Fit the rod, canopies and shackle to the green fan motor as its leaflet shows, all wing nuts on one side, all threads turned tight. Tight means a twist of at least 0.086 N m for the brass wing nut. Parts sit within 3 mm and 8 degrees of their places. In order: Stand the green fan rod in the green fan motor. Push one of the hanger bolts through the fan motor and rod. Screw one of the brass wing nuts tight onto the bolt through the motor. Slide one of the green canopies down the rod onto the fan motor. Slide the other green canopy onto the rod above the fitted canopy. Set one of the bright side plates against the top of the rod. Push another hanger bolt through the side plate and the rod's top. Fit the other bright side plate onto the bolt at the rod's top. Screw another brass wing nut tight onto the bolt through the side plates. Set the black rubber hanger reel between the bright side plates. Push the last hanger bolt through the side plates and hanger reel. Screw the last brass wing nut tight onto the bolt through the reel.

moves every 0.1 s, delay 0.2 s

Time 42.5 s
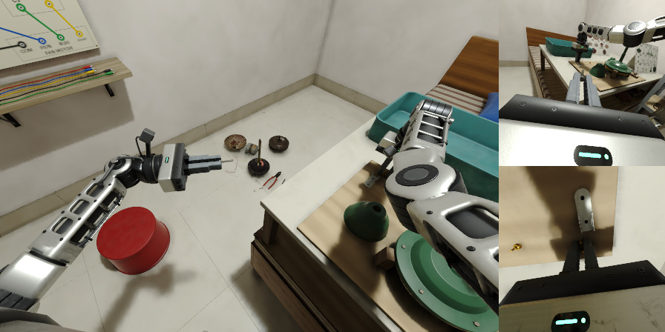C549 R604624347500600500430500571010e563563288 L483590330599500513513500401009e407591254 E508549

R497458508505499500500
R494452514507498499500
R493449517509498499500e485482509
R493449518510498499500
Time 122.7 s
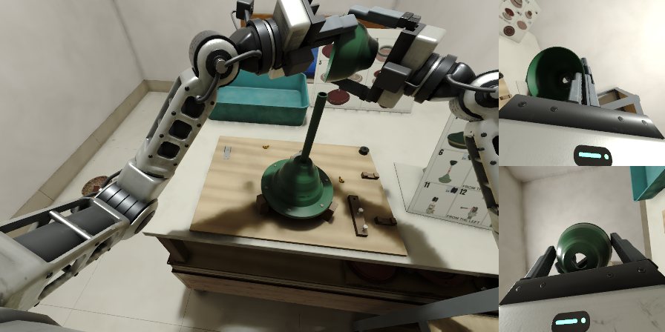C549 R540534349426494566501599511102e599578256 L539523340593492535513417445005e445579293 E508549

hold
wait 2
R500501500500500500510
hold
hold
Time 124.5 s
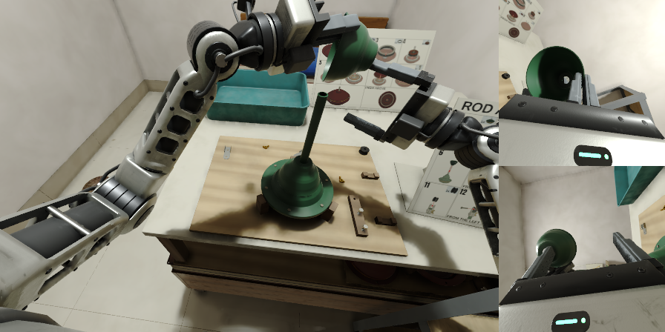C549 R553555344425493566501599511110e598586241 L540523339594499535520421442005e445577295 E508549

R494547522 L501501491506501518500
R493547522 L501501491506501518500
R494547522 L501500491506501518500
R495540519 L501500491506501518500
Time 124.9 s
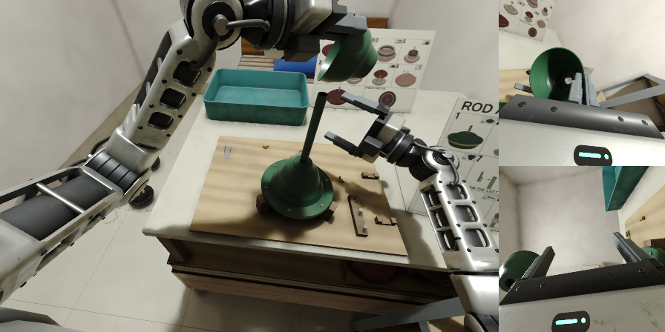C549 R550576354425494566501599510110e588591245 L540523335592520534538434435004e444567302 E508549

R497522510 L500500491506501518500
L500500490506500518500
L500500490506500518500
L500500491506501518500
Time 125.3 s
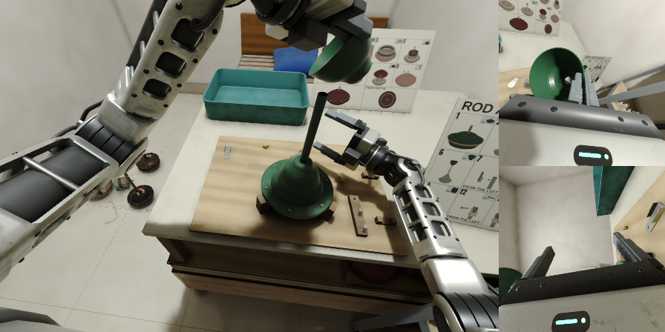C549 R549589360425494566501599511110e580592252 L541523331584541536553453429004e445555308 E508549

L500499492505501518500
L500499491505501518500
L500499491506501518500
L499499491506501518500
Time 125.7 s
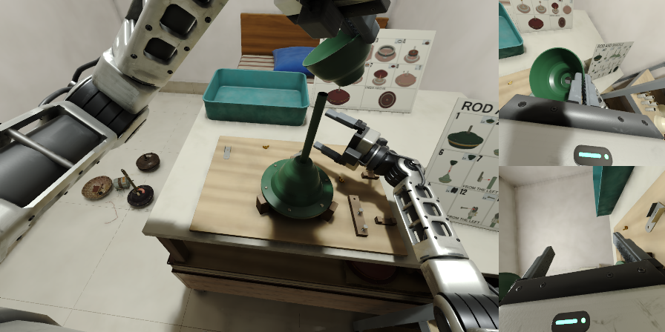C549 R549589360425494566501599510110e581592252 L540523327569560540563478425004e450539312 E508549

L499499492506500518500
L499499491506500518500e510467499
L499499491506501518500e505458497
L498501491506501518500e503458495
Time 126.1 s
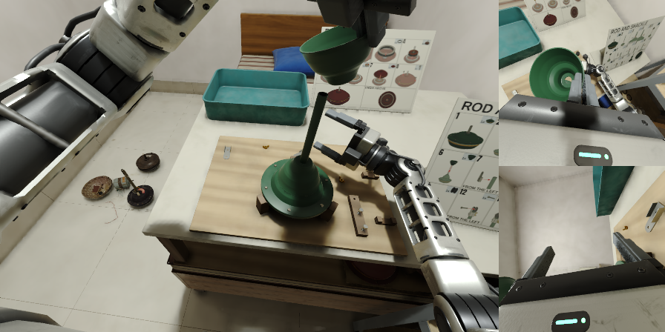C549 R549589360425494566501599510110e581592252 L540523323554571545565500424004e455530313 E508549

L498505492506501517500e506464493
L499510493505501514500e506472493
L500516496502500508500e500484496
L500517499e496494499
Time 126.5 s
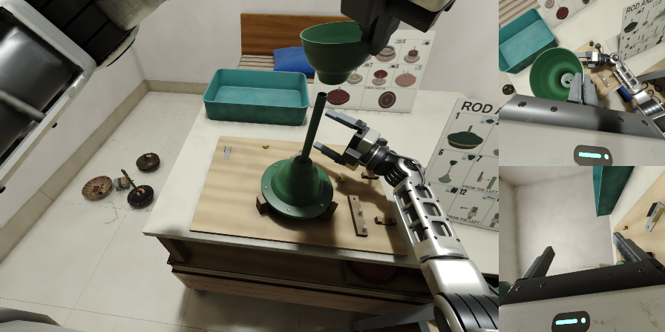C549 R549589360425494566501599510110e581592252 L539524320535578552561523424004e457513311 E508549

L499510501
hold
hold
L500502500503500503500
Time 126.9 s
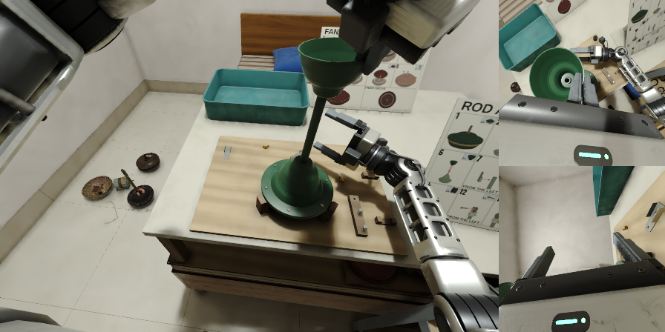C549 R549589360425494566501599510110e581592252 L539530319531579552560526425004e457509310 E508549

L500503501505500505500
L500502500504500504500
hold
hold
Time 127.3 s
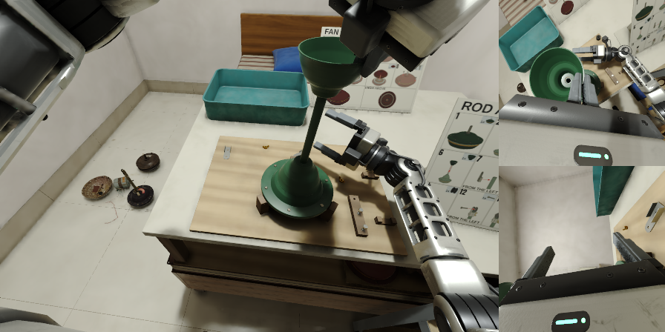C549 R549589360425494566501599510110e581592252 L539530320528578556559532426004e458508309 E508549

hold
hold
hold
L500501500
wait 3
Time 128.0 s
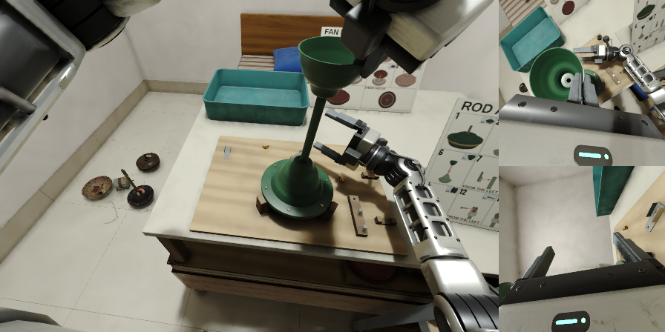C549 R549589360425494566501599510110e581592252 L539531319527578556559533426004e458508309 E508549

L500501500
L500502500
L500504500
L500504500
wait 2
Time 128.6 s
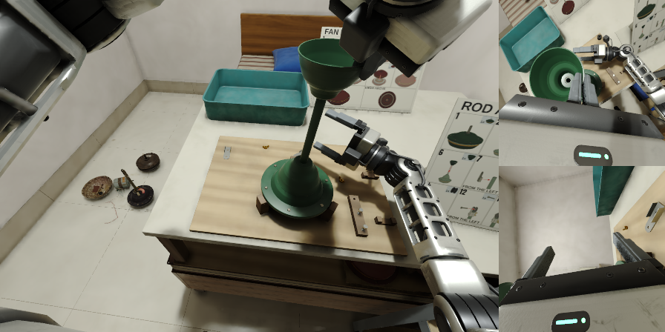C549 R549589360425494566501599510110e581592252 L539532319527578556559533426004e458508309 E508549

L500500500
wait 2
L500502500
L500504500
L500505500
L500504500
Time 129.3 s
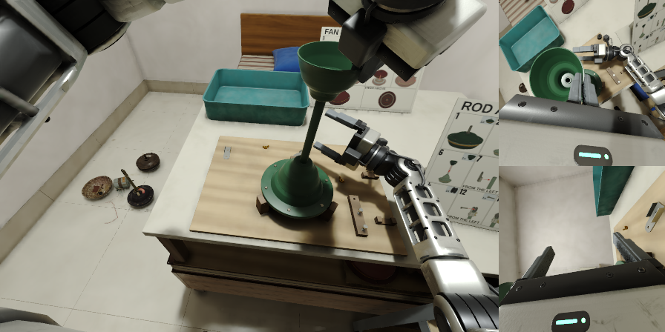C549 R549589360425494566501599510110e581592252 L539532320527578556559533426004e458509309 E508549

L500504500
L500504500
L500503500
hold
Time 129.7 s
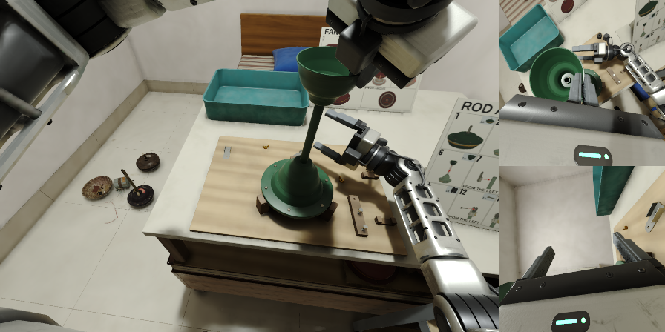C549 R549589360425494566501599510110e581592252 L539535320527578556559533426004e458510310 E508549

hold
hold
L500507500
L500515500
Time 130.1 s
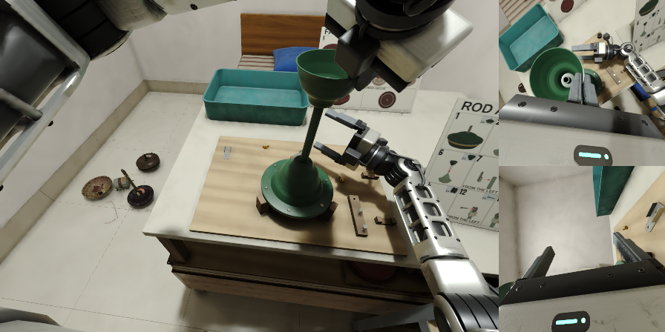C549 R549589360425494566501599510110e581592252 L539535320527578556559533426004e458510310 E508549

L500523500
L500527500
L500530500
L500530500
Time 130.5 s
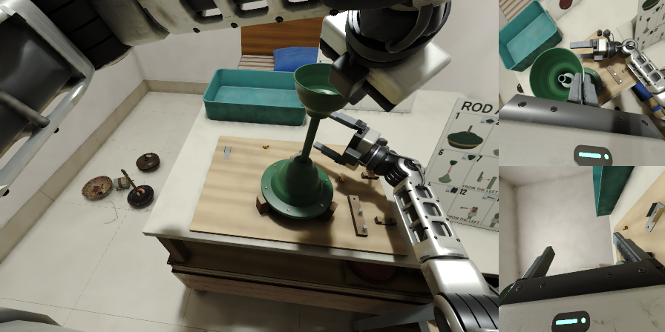C549 R549589360425494566501599510110e581592252 L539543320527578556559533426004e457513311 E508549

L500530500
L500530500
L500531500
L500530500
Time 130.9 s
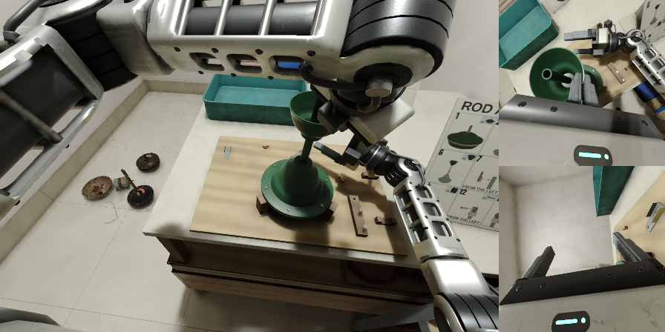C549 R549589360425494566501599510110e581592252 L539556320527578556559533426004e457520312 E508549

L500527500
L500524500
L500519500
L500513500
